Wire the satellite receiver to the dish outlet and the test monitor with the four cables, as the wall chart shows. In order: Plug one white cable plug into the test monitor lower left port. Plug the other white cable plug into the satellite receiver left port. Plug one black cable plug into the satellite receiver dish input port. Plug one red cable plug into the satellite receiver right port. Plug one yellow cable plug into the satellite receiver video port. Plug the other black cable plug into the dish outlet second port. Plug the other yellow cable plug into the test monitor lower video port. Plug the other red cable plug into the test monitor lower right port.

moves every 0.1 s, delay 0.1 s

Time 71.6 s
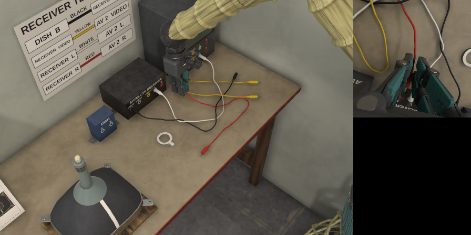C550 R493760501505600496434500425010e562622450

R493517507501503501500
R495511504
R498507502500500500500
hold
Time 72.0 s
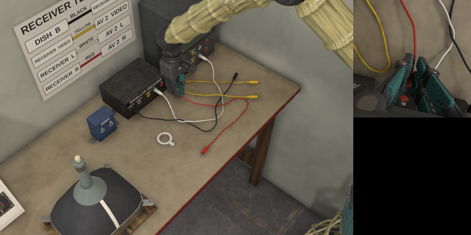C550 R491766503505600496432500427010e559626453

R500500500
hold
hold
R495499501499500500500
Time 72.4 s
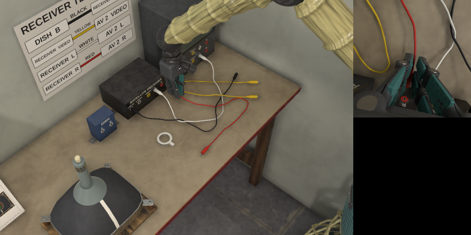C550 R491766503505600496432500427010e559626453

R491499503499501499500
R491500504
R493500504
R493499505
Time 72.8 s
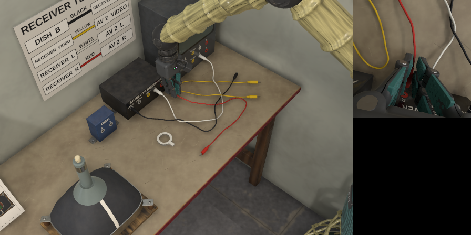C550 R487766505506600495431500427010e557629454

R494499505
R496500503
R498499502
hold
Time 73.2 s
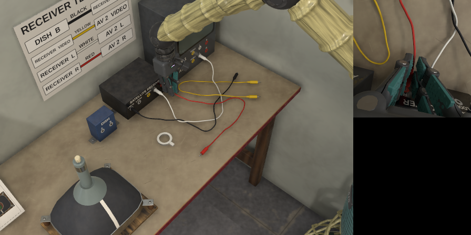C550 R486766506506600495431500427010e556630455

hold
R497499503
R494498505
R493498506
R493499507
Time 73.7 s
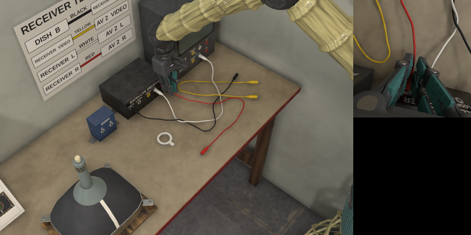C550 R485766507507600494431500427010e555631456

R493499506
hold
hold
R499499501
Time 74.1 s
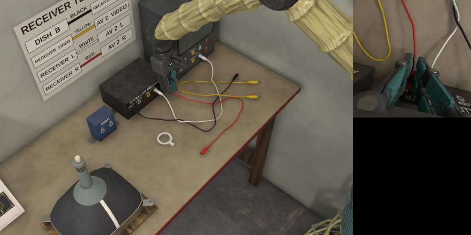C550 R484766508507600494432500427010e555632457

R502499498
R502499498
R502499498
hold
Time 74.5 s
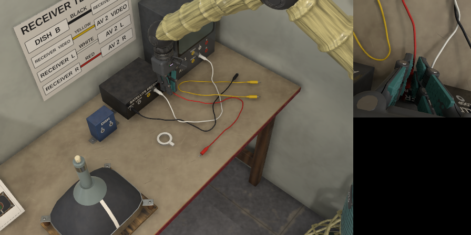C550 R484766508505600495432500427010e556631456

hold
R500499500500500500500
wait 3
R501499499500500500511
hold
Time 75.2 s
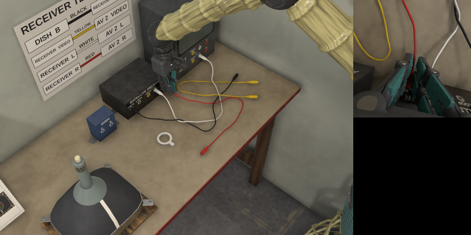C550 R484766508506600495432500427012e556631456

hold
hold
R502497499500501500500
R508490495500503500500
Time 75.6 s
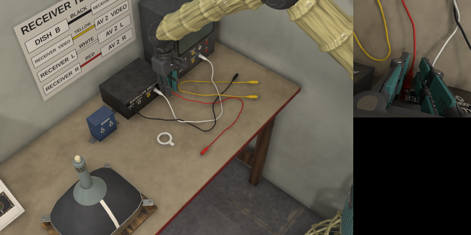C550 R484766508506600495431500427022e556630456

R517484492500509500504
R527484493500521500500
R534489496499532499506
R537495499499538499500
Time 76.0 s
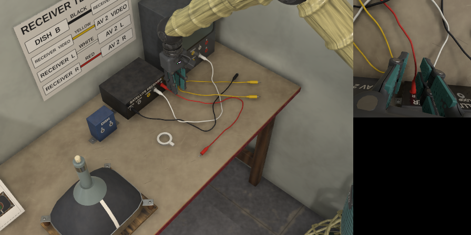C550 R497760505503600493409500458029e562622450

R536499501499541499500
R536500501499541499503
R536500501499541499506e505492481
R536500501499541500500e504493481
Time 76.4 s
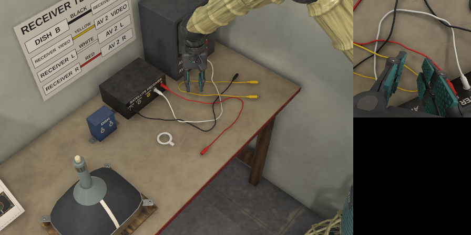C550 R511760505499600491401500512035e565618442

R536500500499540500503e505494482
R536500501499540500500e504495483
R537500501499541500503
R536501501499541499500
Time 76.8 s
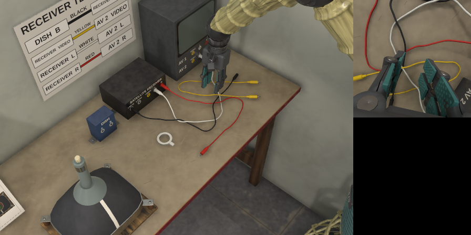C550 R527760505492599492427500568041e567615435

R536501501499540499503
R536500501500540500500
R536501501500538500500
R533505501500532500500e498502489
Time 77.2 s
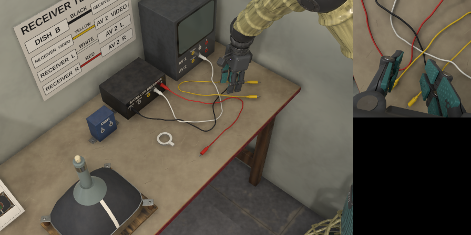C550 R545760505488599498486500599044e568613428

R529509501500524500500e497503496
R523512501500513500500e498502505
R517512500500505499500e499501510
R511510500e499501510
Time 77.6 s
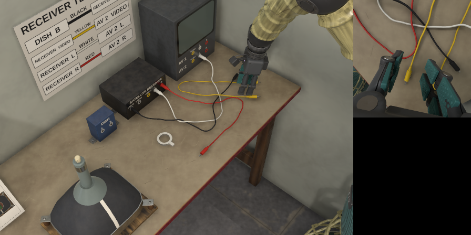C550 R554765506488599500504500600044e567614430

R506506500e500500506
Re500500502
hold
hold
hold
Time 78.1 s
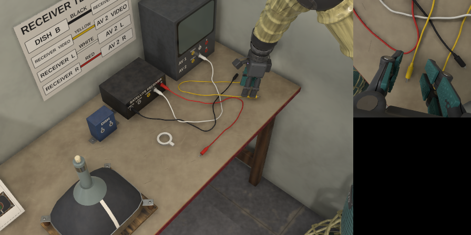C550 R556766506488599500503500600044e568614432

R500508500500499500486
R500515501500499501481
R500518501
R501516501e494507513
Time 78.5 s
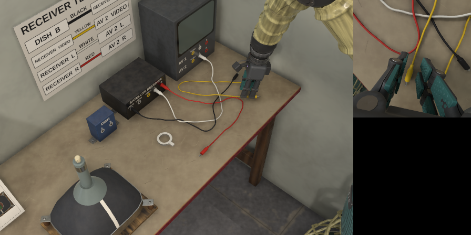C550 R556772506488599500503500600025e567615438

R500512499e494506509
R499508499
R500504500
hold
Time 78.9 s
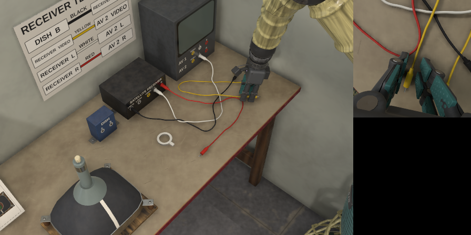C550 R555775506488599501503500600025e565617440

hold
R501502500
R501501500500500500490
R501500500500500500490
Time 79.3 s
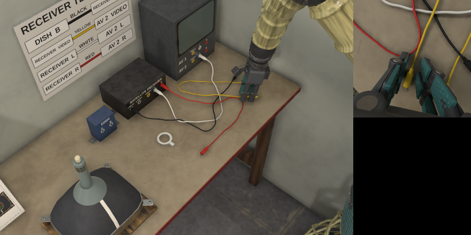C550 R555775506488599501503500600022e565617440

R500500500500500500478
R500500499
hold
hold
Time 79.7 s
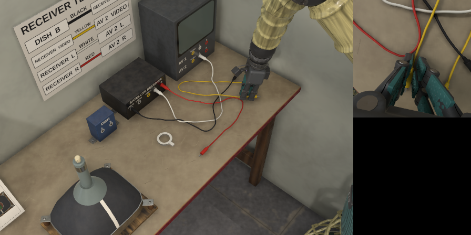C550 R556775506488599501503500600011e565617440

R500498500
R500490500
R500479500500499500500
R498465499500497500500
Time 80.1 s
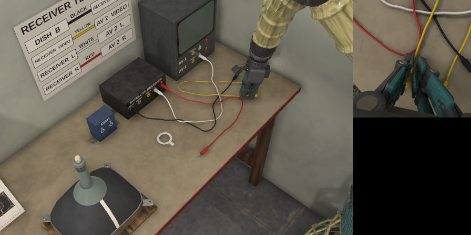C550 R555771506488599501502500600011e567615436

R493458497500493500500
R479467493500480500500e510491476
R465481490500466500500e505496491
R457493489499460499500e502499504
